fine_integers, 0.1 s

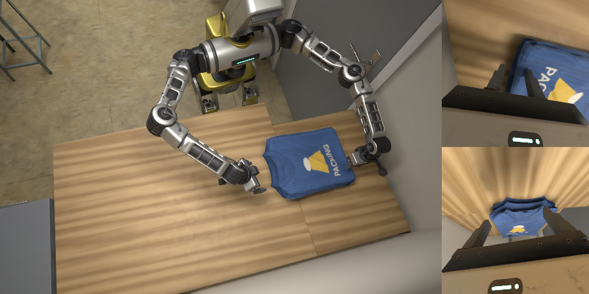R 519 -107 146, 1 54 -84, -100 -6 -5, 110. L 608 323 78, 4 -1 -100, -13 -99 0, 43. Base. Camera 748 -375 1223, -34 16 -93, 36 93 3
51889,-10695,14574,-19625,18172,5220,11000,60822,32325,7808,31289,-2050,599,4265,0,0,0

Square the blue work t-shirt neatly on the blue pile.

51912,-10723,14569,-19624,18172,5221,11000,60759,32103,9770,31307,-2052,582,4265,0,3,1
